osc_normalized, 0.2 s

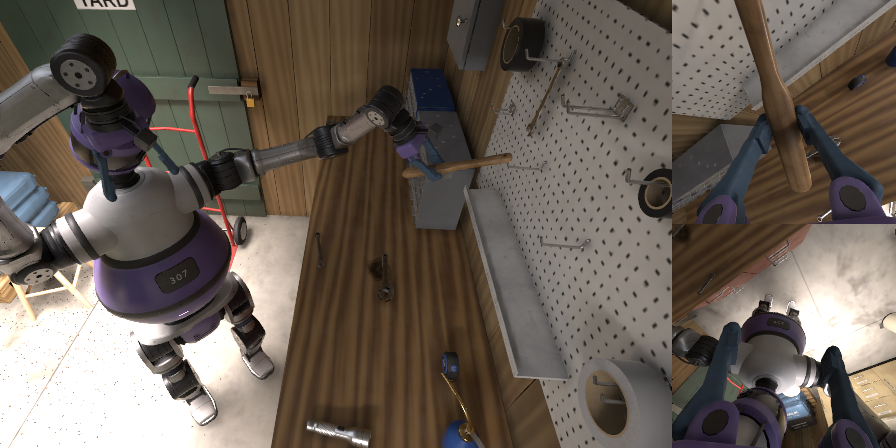R 308 8 640, 0 0 -100, 0 -100 0, 100. L 555 595 510, 53 43 -73, 43 -88 -20, 26. Camera 945 -69 1061, -53 46 -71, 66 75 -1

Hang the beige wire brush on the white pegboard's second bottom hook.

[0.000, 0.000, 0.000, 0.000, 0.000, 0.000, -1.00, 0.008, 0.010, -0.024, 0.000, 0.000, 0.000, 0.99]
